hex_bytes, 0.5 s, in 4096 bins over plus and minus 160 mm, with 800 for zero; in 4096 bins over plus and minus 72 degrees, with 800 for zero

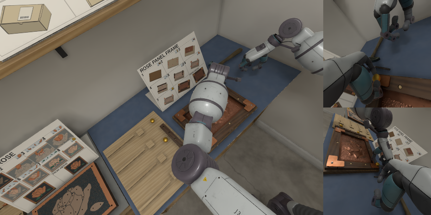R 396 702 642, 0 100 0, -100 0 1, 11, tips 24 36 133, 26 81 135, 8 54 93. L 222 760 621, 0 100 5, -25 5 -97, 9, tips 25 -38 132, 26 -79 135, 9 -56 78. Base. Camera 1607, -14 84 53, 99 16 0

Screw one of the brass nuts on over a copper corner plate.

800800800800800800E7780080080080080080080080080080A7EB8077FD83BBBEFFF800800800800800800800800800800800800
